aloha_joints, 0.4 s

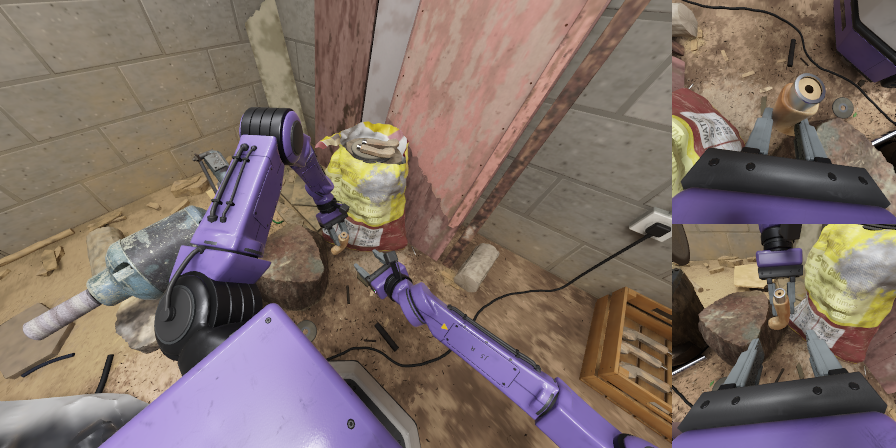R joints 63 11 85 96 21 29 18, 426 234 406, 28 85 -45, 96 -20 22, 60. L joints 121 30 -13 85 45 -63 42, 471 383 337, -2 -51 -86, -98 19 -8, 32. Torso joints 267. Camera 106 55 981, 47 46 -75, 70 -72 0
[2.106, 0.519, -0.225, 1.477, 0.781, -1.093, 0.737, 0.35, 1.105, 0.191, 1.490, 1.676, 0.359, 0.514, 0.306, 0.64, 0.267]

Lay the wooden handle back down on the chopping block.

[2.190, 0.387, -0.372, 1.667, 0.686, -0.729, 0.605, 0.00, 1.085, 0.251, 1.493, 1.753, 0.314, 0.534, 0.317, 0.64, 0.267]
